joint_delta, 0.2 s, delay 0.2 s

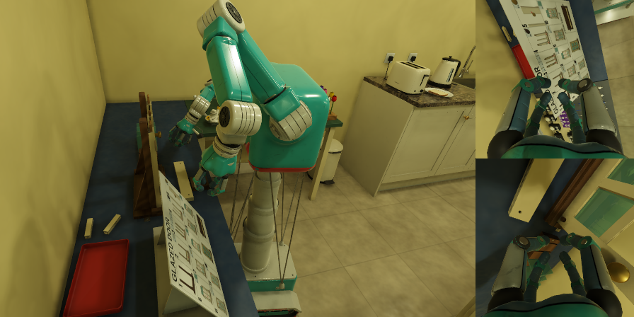R joints 42 50 -61 130 29 -80 78, 418 -163 907, 54 17 -82, 84 2 55, 26, tips 0 -20 123, 20 0 123, 0 20 123, -20 0 123. L joints 141 16 117 135 -112 -72 -76, 274 441 1140, 30 -15 -94, -81 -56 -16, 19, tips 0 16 123, 17 0 123, 0 -16 123, -17 0 123. Torso joints 496. Base. Camera 279 992 1585, -11 -83 -55, -99 9 7

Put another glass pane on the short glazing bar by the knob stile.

R557548574331733520443499t500501500r501500499 L500500499499499499501499t500500500i501500500m500499501r500500500 T499
